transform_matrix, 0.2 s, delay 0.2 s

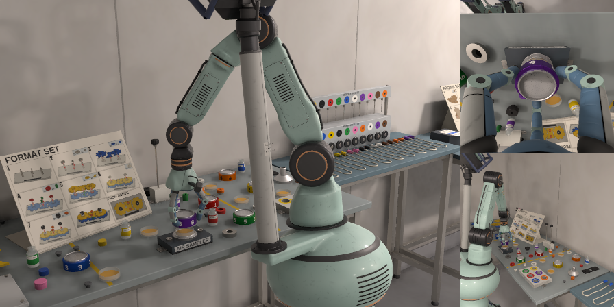R 232 254 935, 0 0 -100, 52 86 0, 65, tips 0 -41 146, 35 20 146, -36 20 146. Base. Camera -1051 988 1539, 79 -55 -27, -58 -81 -2
matrix: -0.856 0.516 -0.002 0.232 0.516 0.856 0.000 0.254 0.002 -0.001 -1.000 0.935; gripper: 0.065; thumb: 0.000 -0.041 0.146; index: 0.035 0.020 0.146; middle: -0.036 0.020 0.146
base: 0.000 0.000 0.000

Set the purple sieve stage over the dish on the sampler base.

matrix: -0.856 0.517 -0.003 0.231 0.517 0.856 0.000 0.254 0.002 -0.002 -1.000 0.909; gripper: 0.051; thumb: 0.000 -0.026 0.143; index: 0.017 0.010 0.141; middle: -0.017 0.008 0.141
